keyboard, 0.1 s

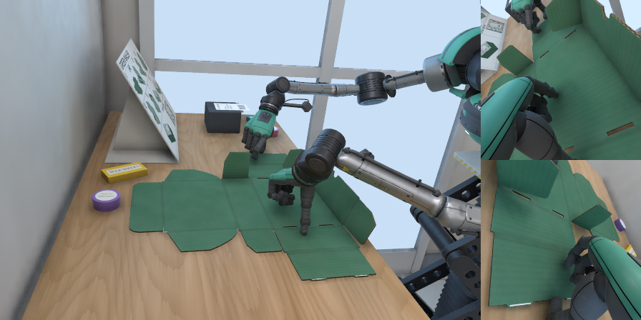R 87 454 1045, -15 99 -4, -31 -8 -95, 30, tips 16 16 107, 16 78 107, 6 44 74, -10 40 66, -21 39 60. L 147 441 725, -2 100 1, 30 1 -95, 73, tips 15 14 121, 15 -103 125, 6 -44 74, -10 -40 66, -21 -39 60. Base. Camera 454, 3 41 91, 100 -8 0

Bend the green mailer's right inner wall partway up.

R> r5 x1 L> x15
